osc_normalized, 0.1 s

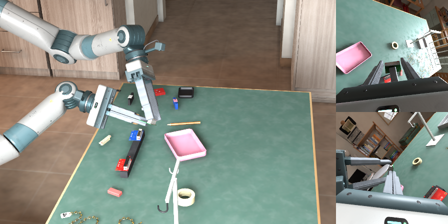R 722 -50 163, 94 -27 -20, -31 -49 -81, 0. L 751 -47 179, 28 -59 -76, -19 -81 56, 64. Camera 930 -1487 1042, -8 86 -51, 100 7 -4

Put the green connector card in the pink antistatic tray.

[0.000, 0.001, 0.000, 0.000, 0.000, 0.000, 1.00, -0.001, -0.004, 0.001, 0.001, -0.009, -0.003, 0.63]
